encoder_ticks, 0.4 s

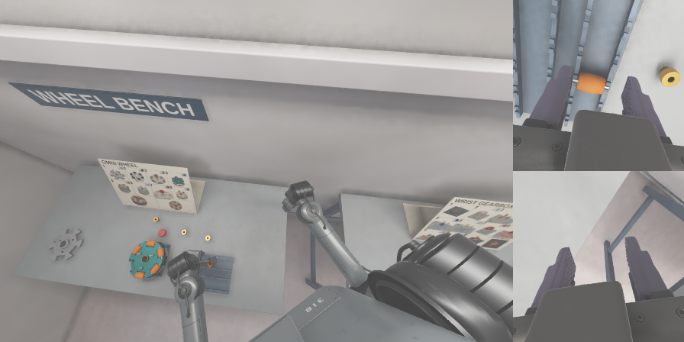R joints -22 1 -1 116 16 -94 -20, 300 -268 1001, 0 0 -100, 10 -99 0, 56. L joints -22 2 -9 106 12 -84 54, 296 215 939, 0 0 -100, 84 -54 0, 57. Torso joints 699. Base. Camera 212 -30 1809, 36 -21 -91, -50 -87 0
1792,2065,2039,3372,2224,981,1820,56,1802,2073,1950,3254,2186,1090,2665,57,699,0,0,2048

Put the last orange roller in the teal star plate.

1792,2065,2039,3372,2225,981,1821,56,1777,2089,1898,3248,2187,1121,2671,57,699,0,0,2048
